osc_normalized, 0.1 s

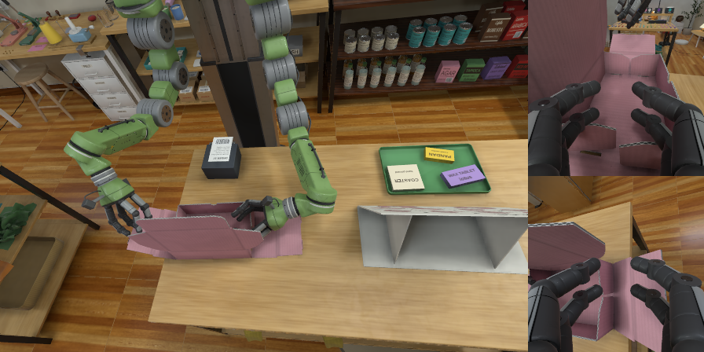R 670 -195 148, 56 34 -75, 3 -92 -39, 33, tips 18 -25 146, 18 24 146, -18 25 146, -18 -25 147. L 640 92 89, 20 -95 -24, -98 -19 -4, 35, tips 18 25 147, 18 -25 146, -18 -28 147, -18 27 147. Base. Camera 956 289 829, -54 -15 -83, -5 99 -14

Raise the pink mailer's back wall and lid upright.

[0.029, -0.131, -0.073, 0.108, -0.020, -0.005, 0.45, 0.000, 0.000, 0.000, 0.000, 0.000, 0.000, 0.000, 0.000, 0.000, 0.000, 0.000, 0.000, 0.000, 0.000, 0.000, 0.000, 0.000, 0.000, 0.44, 0.000, 0.000, 0.000, 0.000, 0.000, 0.000, 0.000, 0.006, 0.000, 0.000, -0.011, 0.000, 0.000, 0.000, 0.000]
